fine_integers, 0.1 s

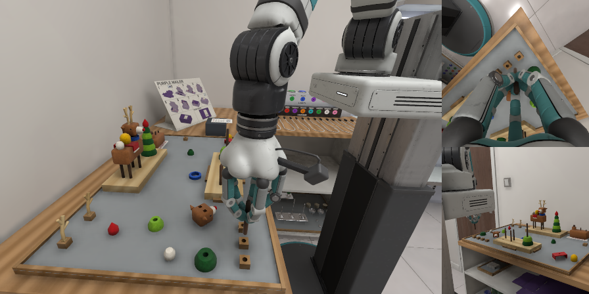R 405 380 1001, 0 0 -100, 100 -8 0, 4, tips 0 -9 147, 10 -3 147, 6 9 147, -6 8 148, -8 -3 147. Base. Camera 444 677 1249, 4 -92 -39, -100 -6 3
40518,37968,100115,23003,21331,15,392,0,-950,14672,1007,-347,14733,646,868,14687,-567,771,14760,-841,-269,14739,0,0,0

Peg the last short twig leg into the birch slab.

41287,32970,101744,22859,21483,-16,0,0,-34,14163,-336,85,13935,-146,-151,13949,346,-410,13848,588,221,13782,-6,0,0
